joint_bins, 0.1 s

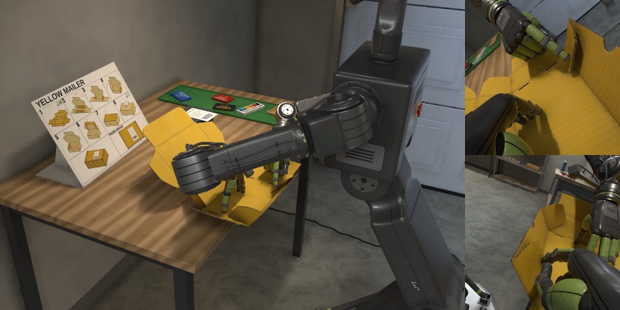R joints 22 53 -51 106 101 -60 -52, 294 -130 823, -30 23 -93, 14 97 20, 0, tips 33 78 94, 29 110 122, 6 40 64, -10 38 58, -22 38 54. L joints 70 36 -105 100 -91 32 147, 386 31 815, 0 -3 -100, -2 100 -3, 96, tips 16 12 122, 21 -105 125, 4 -107 125, -13 -107 122, -28 -103 103. Torso joints 463. Base. Camera -176 1158 1655, 39 -78 -48, -89 -45 1

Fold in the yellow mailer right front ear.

120 131 134 127 137 134 113 0 128 128 128 128 128 128 128 128 128 128 128 128 128 128 128 128 128 128 128 128 128 128 233 128 128 128 128 128 128 128 128 128 128 128 128 128 128 128 128 128 128 128
